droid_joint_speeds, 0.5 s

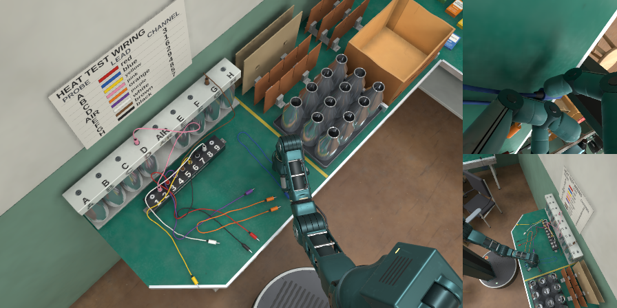R joints 47 36 70 3 -100 154, 354 -334 17, -52 18 -84, -79 29 55, 23, tips 0 29 104, 12 7 135, -15 8 139. Torso joints 588. Base. Camera 283 219 1505, 20 -33 -92, -85 -53 1

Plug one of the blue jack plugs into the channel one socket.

[0.00, 0.02, 0.06, 0.00, -0.08, 0.00, 0.94, 0.000, 0.002, 0.003, 0.000, 0.000, 0.000, 0.001, -0.002, -0.002, 0.000, 0.000, 0.000, 0.000]
